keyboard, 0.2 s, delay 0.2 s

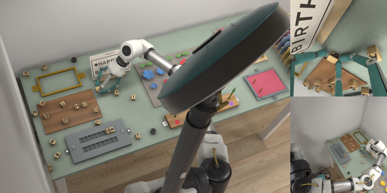R -38 1556 934, -44 87 -24, 49 1 -87, 25, tips 0 -38 200, 8 4 199, -8 5 200. Base. Camera 1572, 10 86 50, 99 -11 0

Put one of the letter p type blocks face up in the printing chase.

> x8 thumb 0 4 0
